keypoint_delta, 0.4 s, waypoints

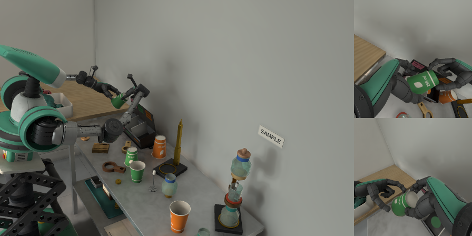R -236 781 1767, -70 66 28, 32 -6 95, 48, tips 15 14 125, 24 77 126, 7 77 126, -10 41 63, -22 40 57. L -302 802 1795, 74 51 -43, -40 -18 -90, 78, tips 15 -1 124, 24 -93 125, 7 -93 125, -10 -40 68, -21 -39 59. Base. Camera 1795, 4 45 89, 100 -10 0

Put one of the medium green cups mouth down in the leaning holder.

R476501482587561507569551480t500502499i500499500m500498500r500500500l500500500 L498490507496510505496501497t500500500i500500500m500500500r500500499l500500499 B500500500
